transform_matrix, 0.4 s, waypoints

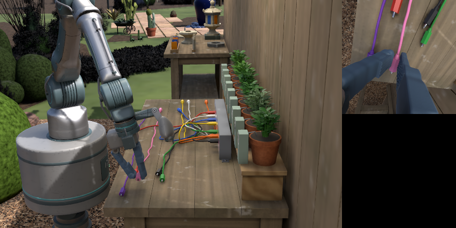R 334 -438 48, 22 -1 -98, 98 0 22, 12. Base. Camera 425 -1588 610, 0 95 -31, 100 -1 -3
matrix: -0.001 0.976 0.217 0.334 1.000 0.003 -0.011 -0.438 -0.012 0.217 -0.976 0.048; gripper: 0.012
base: 0.000 0.000 0.000

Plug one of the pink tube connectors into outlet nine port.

matrix: -0.434 0.878 0.202 0.348 0.901 0.424 0.092 -0.409 -0.005 0.222 -0.975 0.072; gripper: 0.000
